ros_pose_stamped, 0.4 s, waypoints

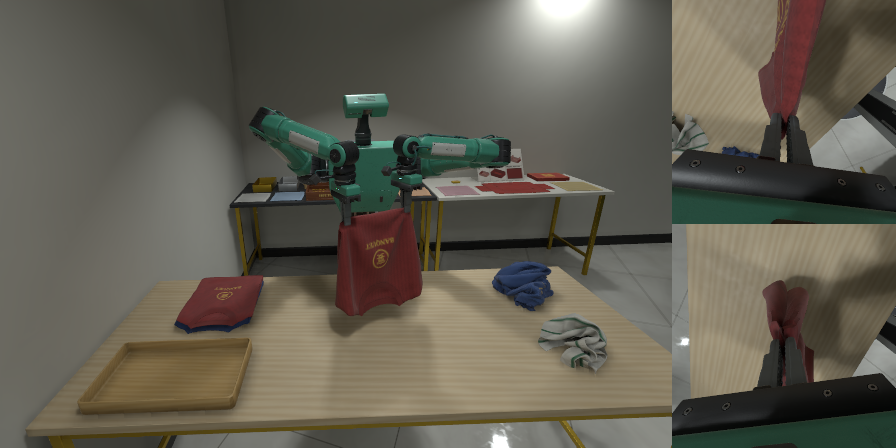R 639 -108 417, 1 1 -100, -91 -42 -1, 5. L 538 99 418, 1 1 -100, -90 -43 -1, 8. Base. Camera 1690 -150 797, -94 1 -35, 2 100 -3
right_pose: {position: {x: 0.6390, y: -0.1082, z: 0.4172}, orientation: {x: -0.843, y: 0.538, z: -0.001, w: 0.005}}
right_gripper: {position: 0.0049}
left_pose: {position: {x: 0.5382, y: 0.0990, z: 0.4176}, orientation: {x: -0.845, y: 0.534, z: -0.001, w: 0.008}}
left_gripper: {position: 0.0075}
base: {forward: 0.0000, left: 0.0000, turn_left: 0.000}

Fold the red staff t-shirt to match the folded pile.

right_pose: {position: {x: 0.6389, y: -0.1081, z: 0.4175}, orientation: {x: -0.842, y: 0.539, z: -0.001, w: 0.005}}
right_gripper: {position: 0.0000}
left_pose: {position: {x: 0.5380, y: 0.0990, z: 0.4179}, orientation: {x: -0.845, y: 0.535, z: -0.001, w: 0.008}}
left_gripper: {position: 0.0054}
